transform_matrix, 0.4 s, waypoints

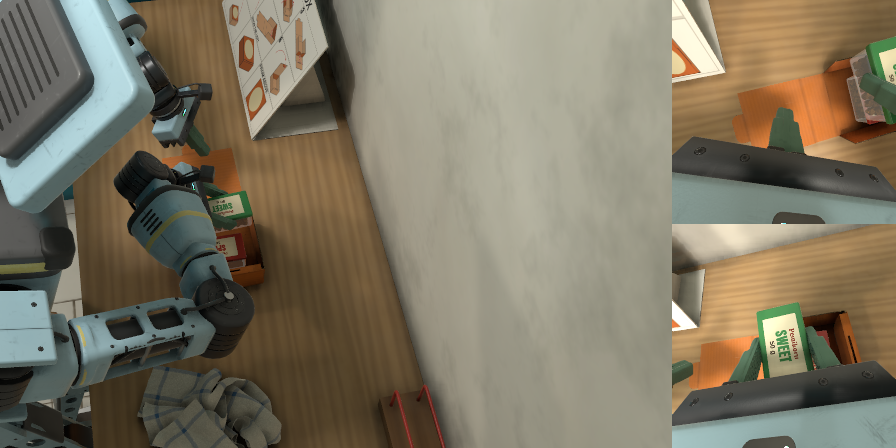R 419 108 893, 68 0 -73, -1 -100 0, 57. L 411 263 887, 42 -23 -88, -50 -87 -1, 0. Base. Camera 246 -793 2281, 22 49 -84, 95 -30 7
right matrix: 0.734 -0.009 0.679 0.419 -0.008 -1.000 -0.004 0.108 0.679 -0.003 -0.734 0.893; gripper: 0.057
left matrix: 0.761 -0.498 0.416 0.411 -0.441 -0.867 -0.231 0.263 0.476 -0.007 -0.880 0.887; gripper: 0.000
base: 0.000 0.000 0.000

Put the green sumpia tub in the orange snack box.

right matrix: 0.736 -0.066 0.673 0.401 -0.053 -0.998 -0.039 0.142 0.674 -0.007 -0.738 0.875; gripper: 0.047
left matrix: 0.761 -0.498 0.415 0.411 -0.441 -0.867 -0.232 0.263 0.476 -0.007 -0.880 0.887
